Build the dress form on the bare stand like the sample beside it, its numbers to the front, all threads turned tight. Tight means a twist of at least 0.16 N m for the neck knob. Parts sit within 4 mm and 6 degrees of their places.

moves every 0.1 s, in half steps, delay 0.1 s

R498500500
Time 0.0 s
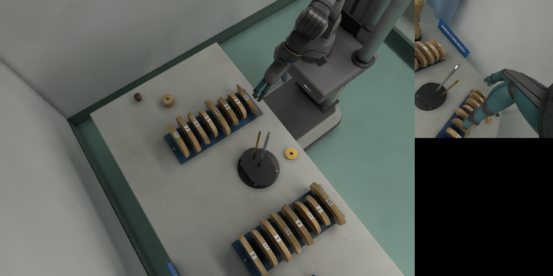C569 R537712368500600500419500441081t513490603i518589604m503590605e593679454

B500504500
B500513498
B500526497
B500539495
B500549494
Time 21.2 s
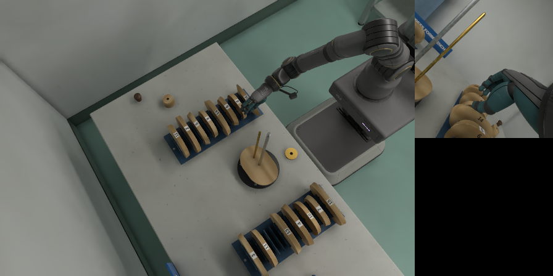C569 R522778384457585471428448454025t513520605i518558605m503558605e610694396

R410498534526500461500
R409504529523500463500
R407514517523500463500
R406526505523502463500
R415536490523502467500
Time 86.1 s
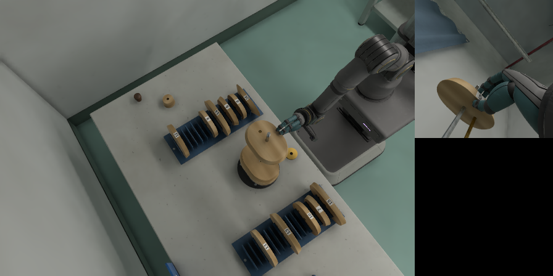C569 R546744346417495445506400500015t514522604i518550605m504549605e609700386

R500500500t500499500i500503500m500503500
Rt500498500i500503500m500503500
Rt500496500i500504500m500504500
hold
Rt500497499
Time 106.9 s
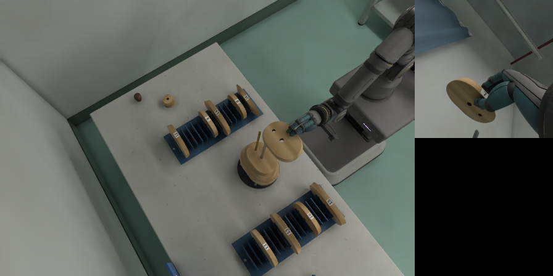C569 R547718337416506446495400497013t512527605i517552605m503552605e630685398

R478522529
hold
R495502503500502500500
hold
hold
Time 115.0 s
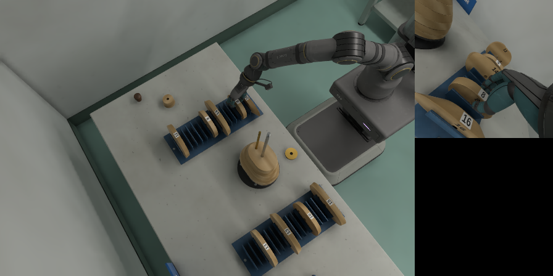C569 R515803404500600500416500446026t513520604i518558605m504558605e594709399

R502502498
Rt500504500i500496500m500495500
Ri500496500m500495500
Rt500499500i500496500m499500500
Rt500503499i500499499m500499499
Rt501511497i500495498m500497498
R502496500t502517495i499491497m500494498
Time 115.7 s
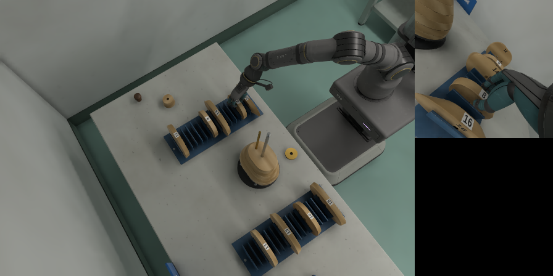C569 R515803404500600500416500446016t513525604i518553605m503553605e594709399

R500488500t502517495i499490497m500494498
R500462500m500493498
R500432500t501516494i500489496m501492497
R500400500
R500382500
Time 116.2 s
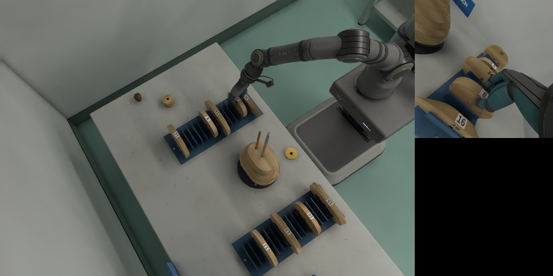C569 R515795404500600500416500446013t513527604i518552605m504553605e597706399

R500374500
R502374498497500504500
R505388495492500513500
R509404491484500526500
R512424488477500533500
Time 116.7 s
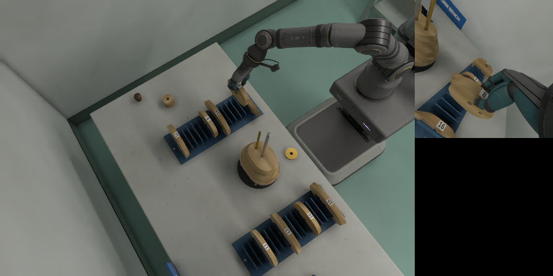C569 R516768403495600497416494447013t513527604i518552605m504553605e607696399

R514436486477500535500
R514446486477500535500
R514448486477500537500
R512448486477500537500
R512448486477498537500
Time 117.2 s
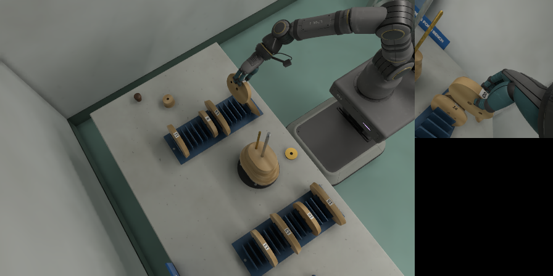C569 R518753399467592479422461451013t513527604i518552605m504553605e619688405

R512450484477498535500
R513450482477500537500
R513450478477500537500
R516450474477500537500
R517450468477500537500
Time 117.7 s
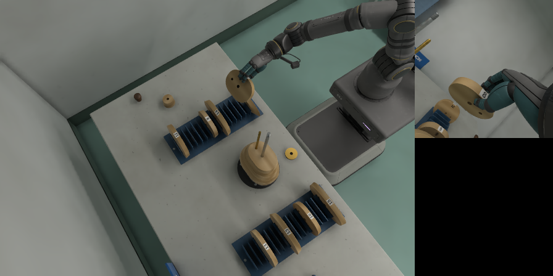C569 R520741395442573463438432461013t513527604i518552605m504553605e626685408

R518450462477500537500
R519452454477500537500
R522454447477500537500
R523456437477500537500
R526456429477498537500
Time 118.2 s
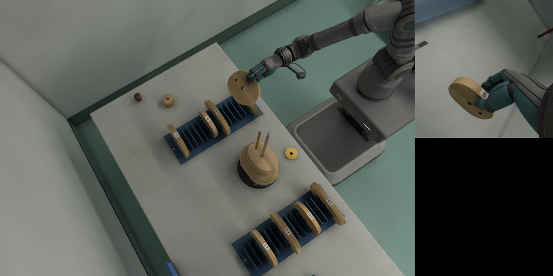C569 R525729384425545453462411475013t513527604i518552605m504553605e630684408

R527456421477498537500
R532458414477500535500
R538466402477500533500
R545476395482500528500
R550492390487500520500
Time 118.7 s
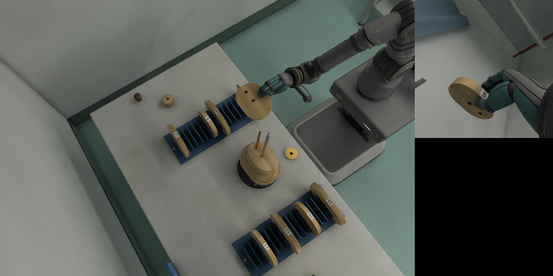C569 R532719364416514447488401493013t513527604i518552605m504553605e629684404

R551504394492500513500
R544520415495500507500
R531526442497498504500
R514522470
hold
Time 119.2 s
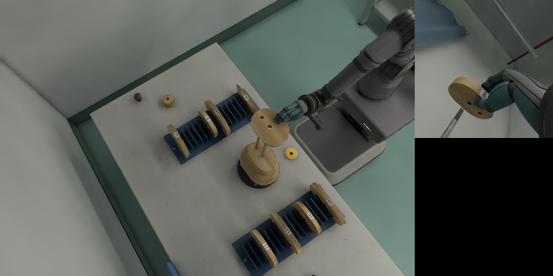C569 R542721345416504447497400498013t513527604i518552605m504553605e626686397

R500502498
hold
hold
R496508499503502496500
R492516497503504492500
R492516497506504489500
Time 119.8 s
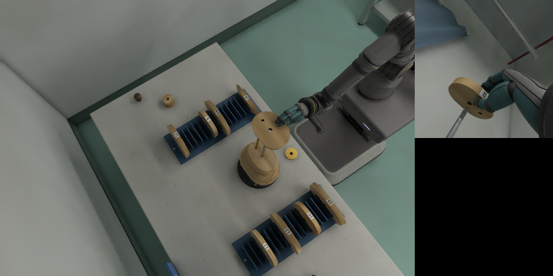C569 R542723344416505447496400497013t513527604i518552605m504553605e626687396

R496510497505504491500t502516495i499490497
R500504502
R504504503
R503506505
R503508505498500502500
